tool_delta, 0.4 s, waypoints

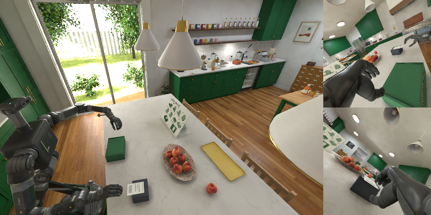R -303 957 476, 77 62 18, 60 -79 14, 39, tips 15 20 125, 21 74 125, 4 73 125, -12 75 121, -28 77 109. L -456 864 1012, 23 87 -43, -77 43 46, 40, tips 15 -20 124, 21 -74 125, 4 -74 125, -12 -75 122, -27 -77 109. Base. Camera 1042, -1 53 85, 100 1 0

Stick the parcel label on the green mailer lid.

R499506511500500500499t500501500i500500500m500499500r500500500l500500500 L501500499t500500500i500501500m500501500r500500500l500500500 B500500500
